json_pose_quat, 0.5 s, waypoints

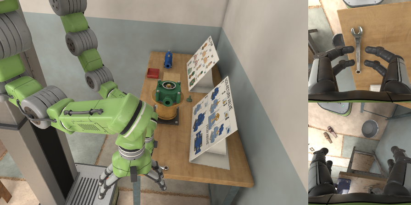R 445 -361 307, 0 -1 -100, 96 28 0, 126, tips 18 -82 142, 18 82 142, -18 82 142, -18 -82 142. L 447 -77 39, 0 2 -100, 10 99 2, 22, tips 19 19 131, 18 -19 131, -18 -19 131, -18 19 131. Base. Camera 511 -654 836, -6 78 -62, 99 11 5
{"right": {"position": [0.445, -0.361, 0.307], "rotation": [0.003, 0.602, 0.799, -0.004], "gripper": 0.126, "thumb": [0.018, -0.082, 0.142], "index": [0.018, 0.082, 0.142], "middle": [-0.018, 0.082, 0.142], "ring": [-0.018, -0.082, 0.142]}, "left": {"position": [0.447, -0.077, 0.039], "rotation": [0.001, -0.051, -0.999, -0.008], "gripper": 0.022, "thumb": [0.019, 0.019, 0.131], "index": [0.018, -0.019, 0.131], "middle": [-0.018, -0.019, 0.131], "ring": [-0.018, 0.019, 0.131]}, "base": [0.000, 0.000, 0.000]}

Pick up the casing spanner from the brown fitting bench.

{"right": {"thumb": [0.018, -0.083, 0.141]}, "left": {"position": [0.447, -0.080, -0.002], "rotation": [0.002, -0.041, -0.999, 0.002], "middle": [-0.018, -0.018, 0.131]}}
